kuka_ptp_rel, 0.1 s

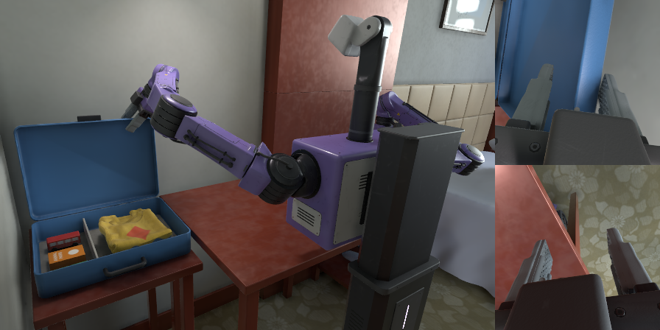R joints 123 109 86 128 -7 -164 106, 300 -451 232, 0 0 -100, -18 -98 0, 60. L joints 130 46 60 71 -72 -105 151, 645 465 360, 39 54 -75, 87 4 48, 50. Torso joints 621. Base. Camera -493 684 587, 80 -50 -32, -52 -85 4

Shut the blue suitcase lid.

R: PTP_REL {A1 0.06, A2 -0.01, A3 -0.09, A4 -0.05, A5 -0.06, A6 0.02, A7 -0.05}
L: PTP_REL {A1 1.47, A2 2.53, A3 -0.12, A4 3.20, A5 -0.19, A6 0.32, A7 0.50}
L: GRIP(49.6)
